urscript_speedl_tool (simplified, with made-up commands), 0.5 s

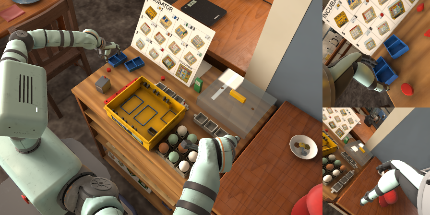R 175 768 340, 0 100 0, 68 0 74, 81, tips 13 -10 103, 18 89 104, 3 90 105. L -247 1112 1035, 0 100 0, -72 0 -69, 62, tips 13 -2 104, 17 -77 105, 4 -77 105. Base. Camera 1999, 0 84 55, 100 0 0

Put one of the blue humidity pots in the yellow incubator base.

right: speedl(in_tool([0.000, 0.000, 0.000, 0.00, 0.00, 0.00]), a=5)
right: rq_move(0)
right: set_thumb([0.000, 0.000, 0.000])
right: set_index([0.000, 0.000, 0.000])
right: set_middle([0.000, 0.000, 0.000])
left: speedl(in_tool([0.001, -0.001, 0.048, 0.00, 0.00, 0.01]), a=5)
left: rq_move(58)
left: set_thumb([0.000, 0.000, 0.000])
left: set_index([0.000, 0.000, 0.000])
left: set_middle([0.000, 0.000, 0.000])
set_base([0.000, 0.000, 0.000])
